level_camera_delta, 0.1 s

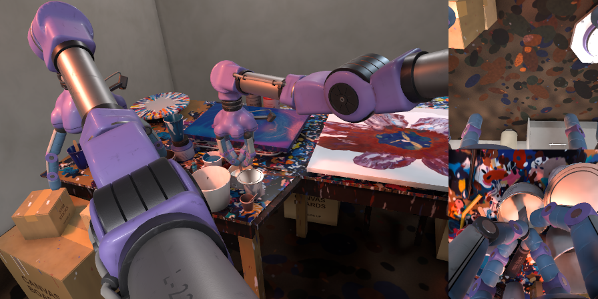R -25 561 871, 0 100 1, -82 1 -58, 0, tips 0 -5 176, 25 0 177, 0 12 179, -25 0 177. L -288 348 570, 0 100 0, 93 0 36, 195, tips 0 110 179, 110 0 179, 0 -110 179, -110 0 179. Camera 652, -7 51 86, 99 13 0

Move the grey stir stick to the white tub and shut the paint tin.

R500500500t500504498i500500500m500488494r500500500
